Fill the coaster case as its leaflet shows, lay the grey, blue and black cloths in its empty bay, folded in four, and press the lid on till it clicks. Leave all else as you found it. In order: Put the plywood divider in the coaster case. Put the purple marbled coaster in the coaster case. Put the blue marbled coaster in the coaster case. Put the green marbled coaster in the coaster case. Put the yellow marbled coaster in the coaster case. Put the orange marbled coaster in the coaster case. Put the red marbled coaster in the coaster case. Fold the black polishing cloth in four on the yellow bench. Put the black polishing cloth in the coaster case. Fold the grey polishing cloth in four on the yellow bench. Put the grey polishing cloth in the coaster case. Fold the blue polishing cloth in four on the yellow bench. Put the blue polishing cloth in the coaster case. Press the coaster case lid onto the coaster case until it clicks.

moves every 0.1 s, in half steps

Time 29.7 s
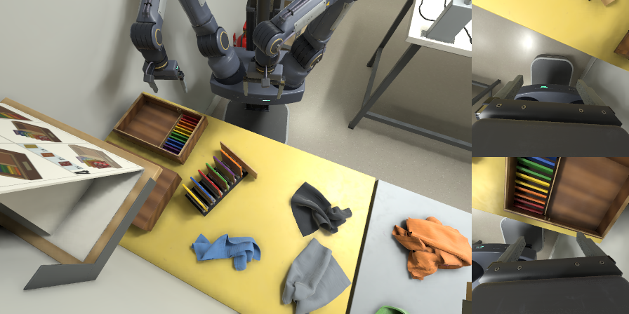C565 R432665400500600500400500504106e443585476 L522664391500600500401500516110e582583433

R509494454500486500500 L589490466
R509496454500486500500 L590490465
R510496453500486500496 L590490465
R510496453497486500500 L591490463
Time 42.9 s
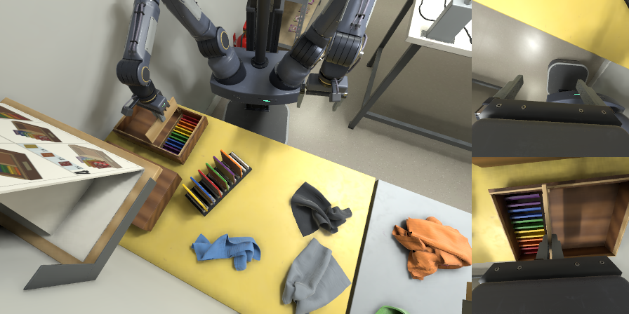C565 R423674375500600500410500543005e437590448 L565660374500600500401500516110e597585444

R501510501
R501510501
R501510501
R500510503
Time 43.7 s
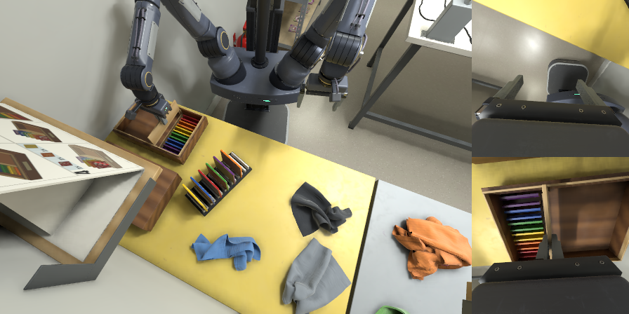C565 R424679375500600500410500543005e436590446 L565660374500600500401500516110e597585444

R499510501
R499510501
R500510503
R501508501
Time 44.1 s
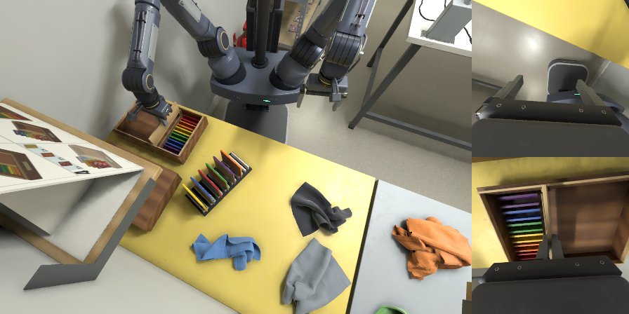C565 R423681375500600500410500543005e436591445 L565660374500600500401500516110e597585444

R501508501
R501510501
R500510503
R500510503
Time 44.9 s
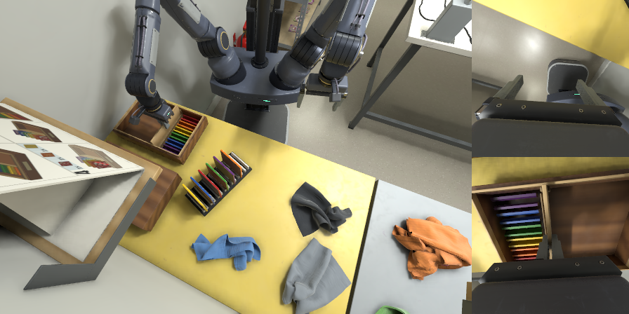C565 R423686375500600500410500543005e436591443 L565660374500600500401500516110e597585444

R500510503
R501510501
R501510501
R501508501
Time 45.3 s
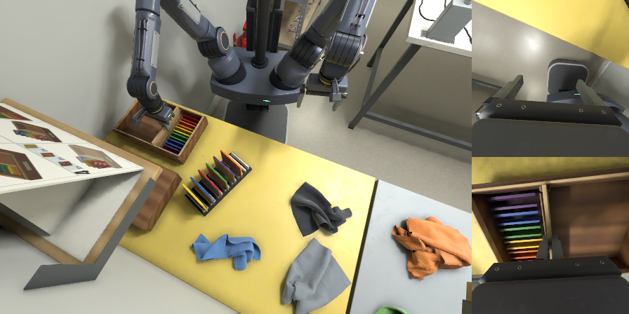C565 R423689375500600500410500543005e435592442 L565660374500600500401500516110e597585444

R501498501
hold
hold
R500498503
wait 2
R501498501500500500515
hold
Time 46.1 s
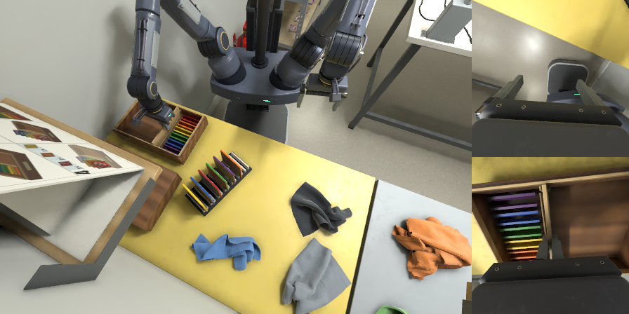C565 R423689375500600500410500543005e435592442 L565660374500600500401500516110e597585444

hold
hold
hold
hold
R500482503
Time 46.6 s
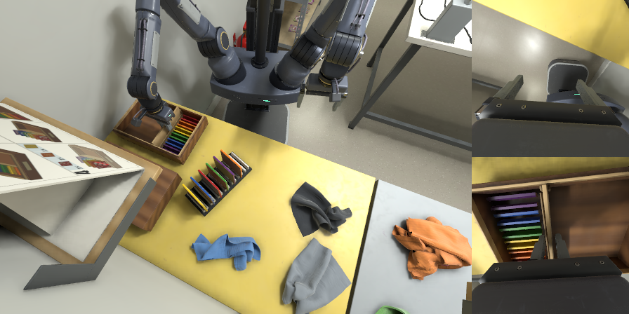C565 R424689375500600500410500543020e435592442 L565660374500600500401500516110e597585444

R500464503
R500442500
R501430501
R507430495497496500500
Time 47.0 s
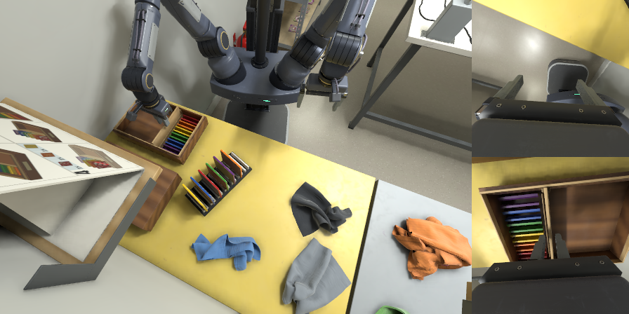C565 R423679375500600500410500543020e437590446 L565660374500600500401500516110e597585444

R518442486493490499500
R532466473489480498500
R543484463486474498500
R550492459484470497500
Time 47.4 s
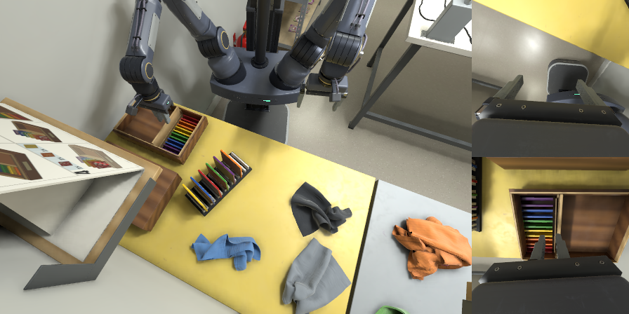C565 R429670370502600493405504531020e438589448 L565660374500600500401500516110e597585443

R551492457483470498500
R550494459483470498500
R550494459483470498500
R551492457484470497500
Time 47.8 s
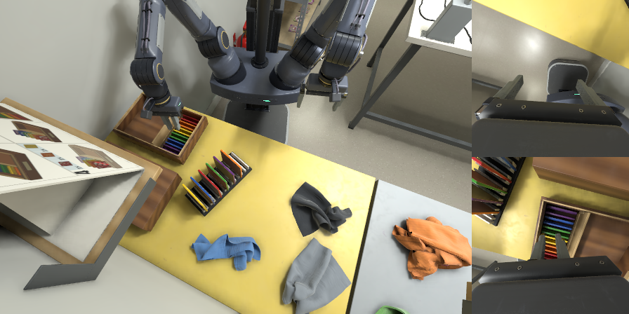C565 R440669361506598482401507509020e438589446 L565660374500600500401500516110e597585443

R550492459484470497500
R553492459481470497500
R553492459481470497500
R553490459483470498500
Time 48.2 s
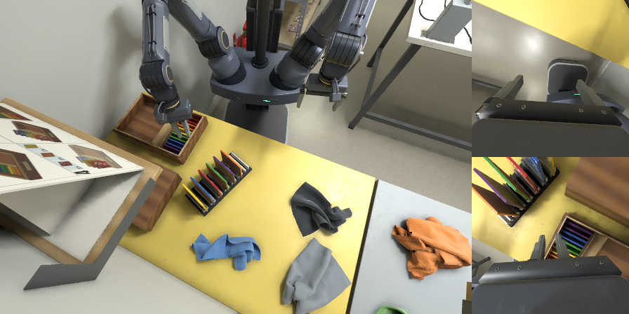C565 R450668352513595473401509487020e438590443 L565660374500600500401500516110e597585444

R550492459484470497500
R550492459484470497500
R550492459481470497500
R551490460481470497500
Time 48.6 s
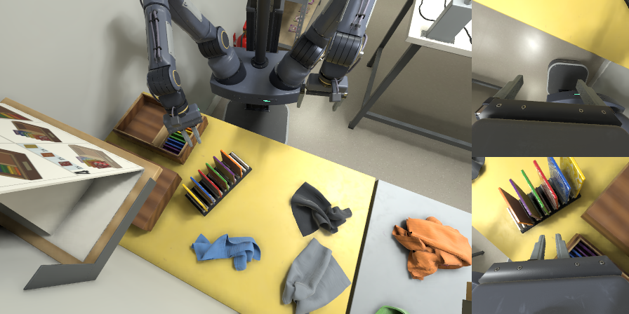C565 R461667343521592466407508465020e438592438 L565660374500600500401500516110e597585444

R552490463484470497500
R553492461484470497500
R551492460483470498500
R551492460481470497500
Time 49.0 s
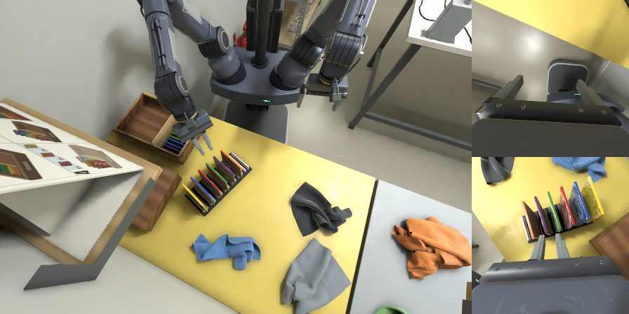C565 R472665334531587461417505445020e437595432 L565660374500600500401500516110e597585444

R552492463484470497500
R545506465487476497500
R539522468489482498500
R530546476
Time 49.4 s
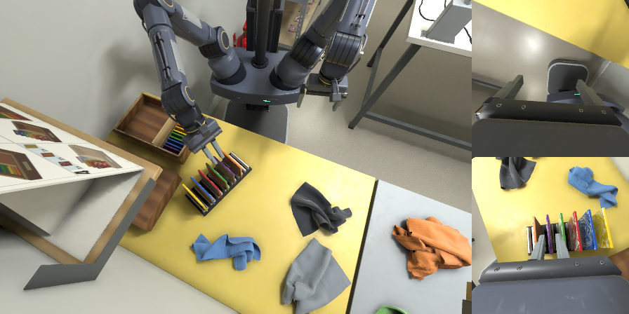C565 R480666328539583459427501431020e437600424 L565660374500600500401500516110e597585444

R519560485
R508560494
R501546499
R499524501
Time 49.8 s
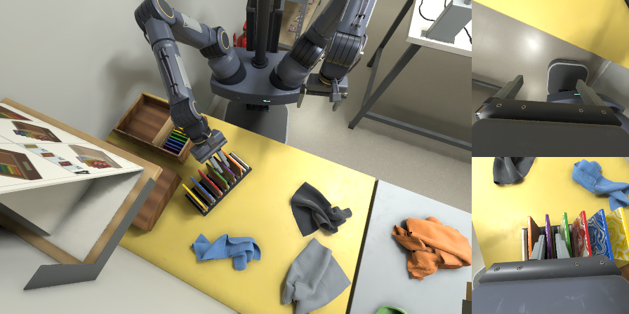C565 R484678324540582459429499430020e437604419 L565660374500600500401500516110e597585444

hold
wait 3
R500498503500500500494
hold
hold
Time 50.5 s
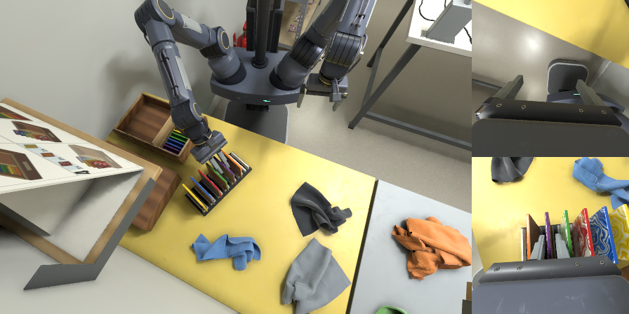C565 R484679324540582459429500430020e437604419 L565660374500600500401500516110e597585444

hold
R500498500500500500494
hold
R500498503500500500497
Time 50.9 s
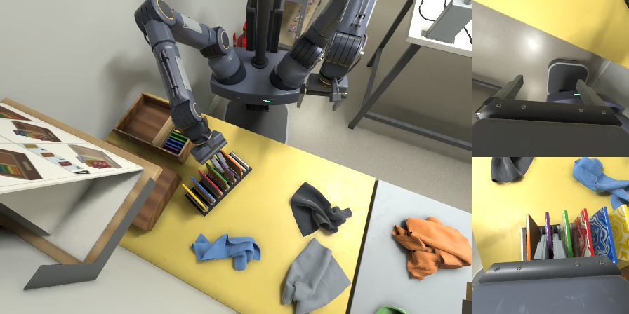C565 R484679324540582459429500430010e437604418 L565660374500600500401500516110e597585444

R500498503
R497498500499500501497
hold
hold
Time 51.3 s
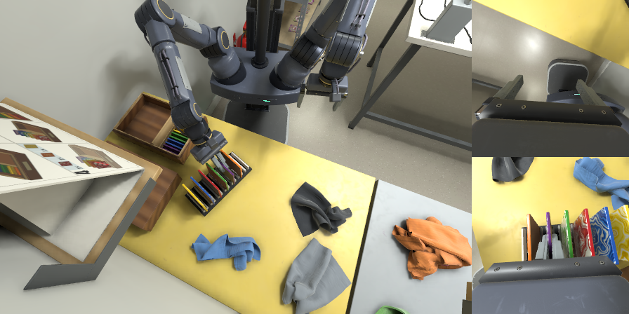C565 R484679325540582459429500429007e437605418 L565660374500600500401500516110e597585444

hold
R499482501
R499464501
R495440506
R487430512
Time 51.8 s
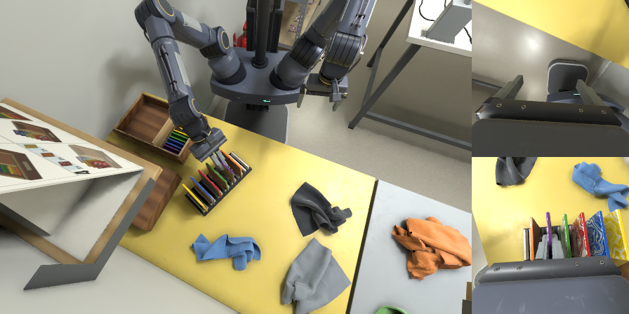C565 R483673325540582459429500429007e437603421 L565660374500600500401500516110e597585444

R477426523
R474428530
R471430533
R468432533
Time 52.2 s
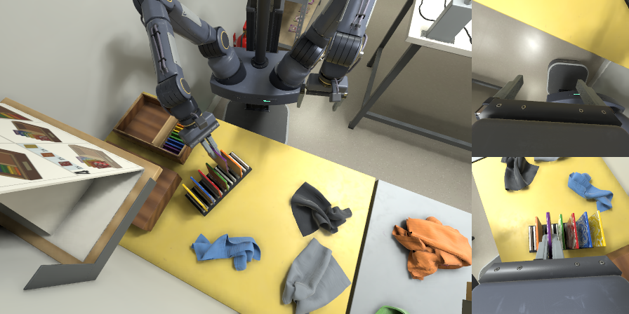C565 R478658330540582459429499430007e436597429 L565660374500600500401500516110e597585444

R457450531500496500500
R444468533501490499500
R435488531501486499500
R430494531499484499500
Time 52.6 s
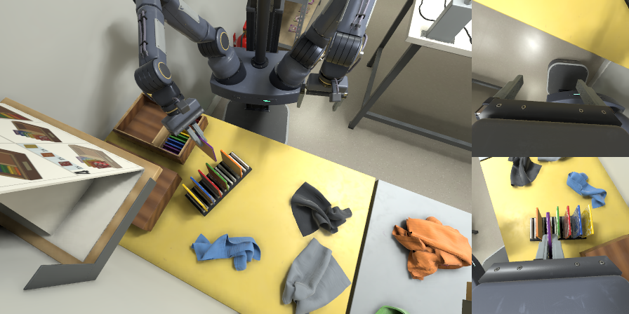C565 R469651336542582461432500426007e432596436 L565660374500600500401500516110e597585444

R424498532500484500500
R424498532500484500500
R425500530500484500500
R425500530500482500500
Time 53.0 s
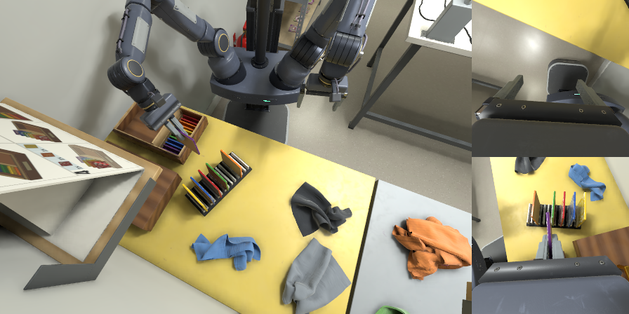C565 R452651342547582466442500418007e427597440 L565660374500600500401500516110e597585444

R427498531500482500500
R427498531500484500500
R427498531500486500500
R431504530500486500500
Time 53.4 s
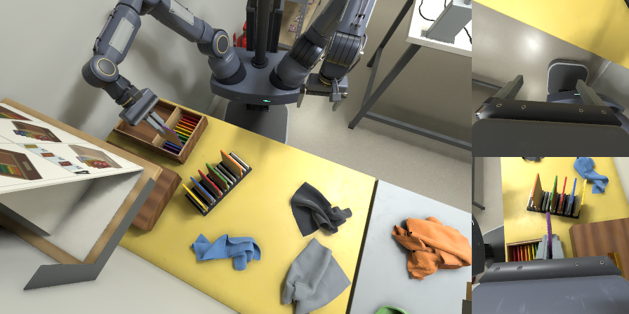C565 R437651348551582472452500412007e423600441 L565660374500600500401500516110e597585444

R454530518500490500500
R482554508
R497560503
R500544503
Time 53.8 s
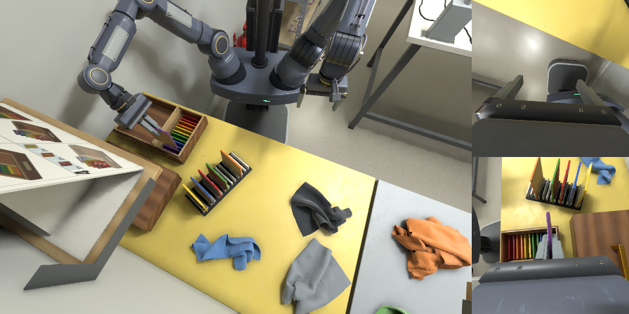C565 R430660350552582475456500410007e419603441 L565660374500600500401500516110e597585444

R500522503
hold
R501498501
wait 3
R501500501500498500500
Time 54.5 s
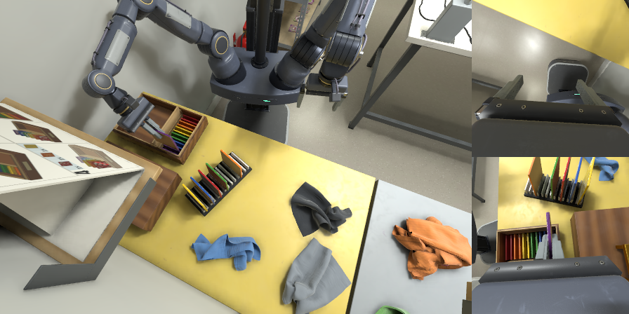C565 R430663351552582475456500410007e419603441 L565660374500600500401500516110e597585444

R503504503
R504508501501498501500
R503510503
R501510501
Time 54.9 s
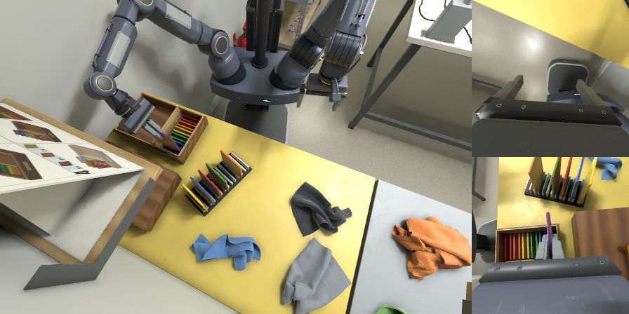C565 R431665350552582476457500410007e419604440 L565660374500600500401500516110e597585444

R500510503
R501510501
R501510501
R501508501
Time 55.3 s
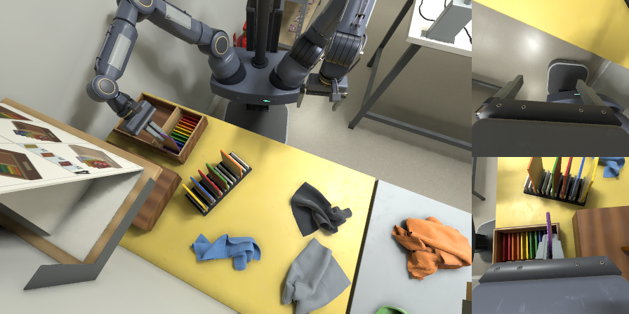C565 R431668350552582476457500410007e418604439 L565660374500600500401500516110e597585444

R500508503
R500510503
R500510503
R501510501
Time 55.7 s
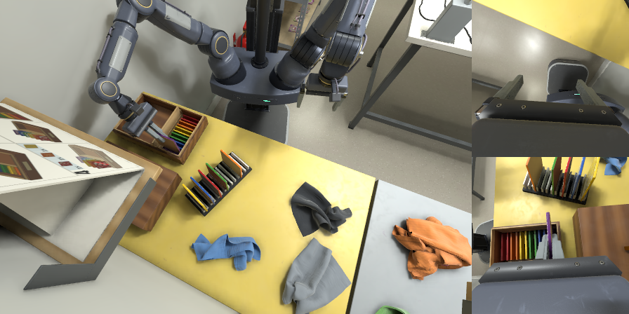C565 R431670351552582476457500410007e418605439 L565660374500600500401500516110e597585444

R501508501
R501510501
R501510501
R501510501e490508499
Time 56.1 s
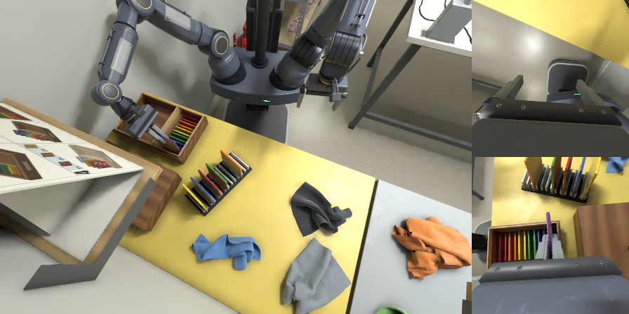C565 R431673351552582476457500410007e417605439 L565660374500600500401500516110e597585444

R501510501
R500510503
R500510503
R501508501
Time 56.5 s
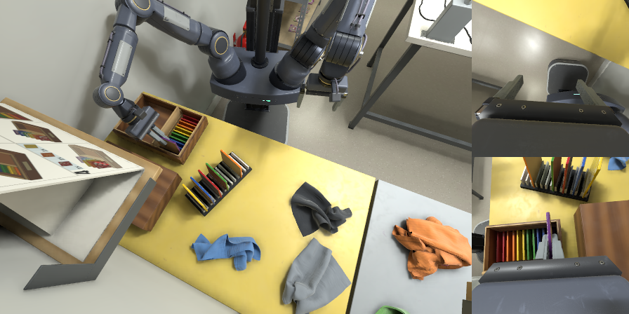C565 R431675351552582476457500410007e416606439 L565660374500600500401500516110e597585444

R501508501
R501508501
R500510503
R501510501
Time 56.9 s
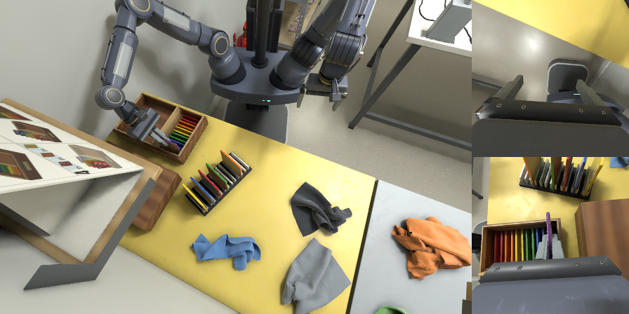C565 R431678351552582476457500410007e415607439 L565660374500600500401500516110e597585444

R501510501
R501510501
R500510503
R501506501
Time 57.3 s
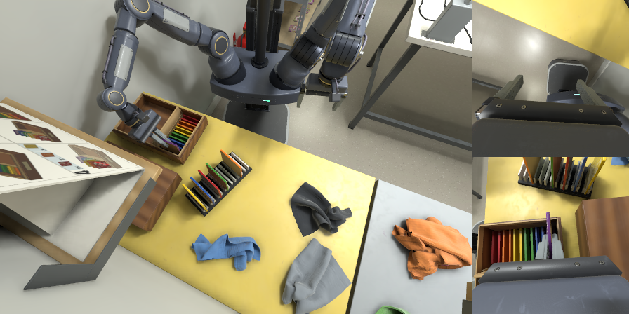C565 R431680351552582476457500410007e415608438 L565660374500600500401500516110e597585444

R501506501
R501498501500500500500
hold
hold
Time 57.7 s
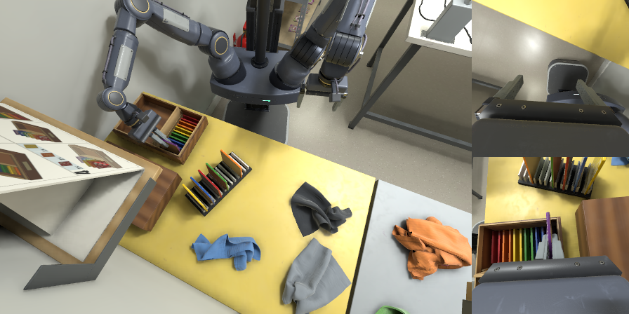C565 R431680350552582476457500410007e415608438 L565660374500600500401500516110e597585443

hold
hold
hold
R501498501500500500513
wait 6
